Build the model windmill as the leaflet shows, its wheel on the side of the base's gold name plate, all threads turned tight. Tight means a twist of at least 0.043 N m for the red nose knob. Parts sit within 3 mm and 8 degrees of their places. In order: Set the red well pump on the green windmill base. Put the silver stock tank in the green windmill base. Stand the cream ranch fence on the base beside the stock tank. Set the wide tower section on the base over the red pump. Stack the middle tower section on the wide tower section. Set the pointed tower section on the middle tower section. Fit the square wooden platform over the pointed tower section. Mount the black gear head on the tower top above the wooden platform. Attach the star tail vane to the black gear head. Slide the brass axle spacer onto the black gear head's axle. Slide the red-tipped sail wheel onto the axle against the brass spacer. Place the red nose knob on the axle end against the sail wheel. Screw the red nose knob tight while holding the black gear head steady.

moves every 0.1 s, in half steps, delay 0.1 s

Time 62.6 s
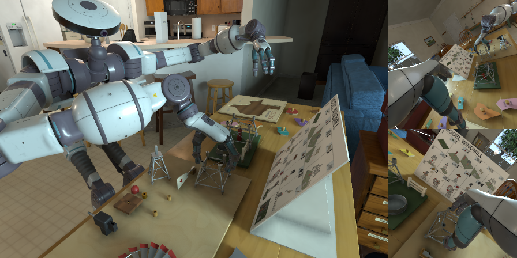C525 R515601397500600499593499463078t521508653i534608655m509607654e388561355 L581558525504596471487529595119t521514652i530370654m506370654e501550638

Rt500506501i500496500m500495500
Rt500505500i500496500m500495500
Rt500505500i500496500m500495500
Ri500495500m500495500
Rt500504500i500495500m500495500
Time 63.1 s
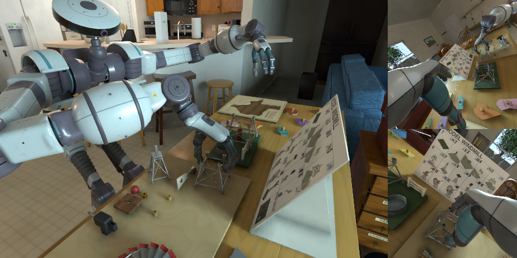C525 R515601397500600499593499463065t522516653i534603655m509600654e388561355 L581558525504596471487529595119t521514652i530370654m506370654e501550638

Rt500504500i500495500m500495500
Rt500499500i500495500m501500500
Ri500495500
Rt500501500i500499500m500499500
Rt500507500i500499500m499497500
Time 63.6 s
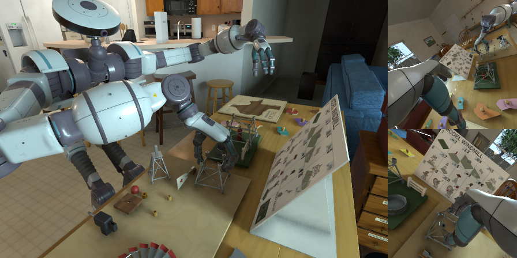C525 R515601397500600499593499463061t521515653i534596655m510598655e388561355 L581558525504596471487529595119t521514652i530370654m506370654e501550638

Rt501512499i499497499m499494499
Rt501514499i499495499m500494499
R500490500t501512499
R500474500t500512499i500494500m500493499e499482498
R500460500e502476499
R500456500e502478499
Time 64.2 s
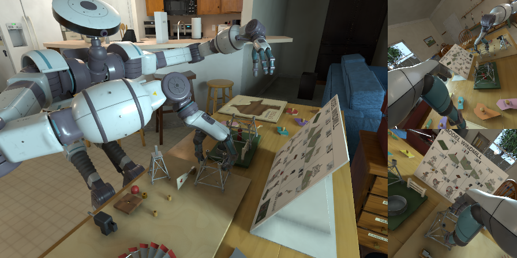C525 R515599397500600499593499463058t522518653i534596655m509596655e388560354 L582558525504596471487529595119t521514652i530370654m506370654e501550638

R500466500m500493498e503484501
R500484500e500492500
hold
hold
hold
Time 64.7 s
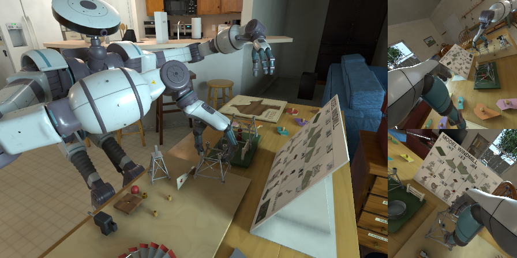C525 R515592397500600499593499463057t521518653i534596655m509596654e388556355 L581558525504596471487529595119t521514652i530370654m506370654e501550638

R501476502
R502452505
R509426520
R517416538500502500500e541454515
R532420563e561448524
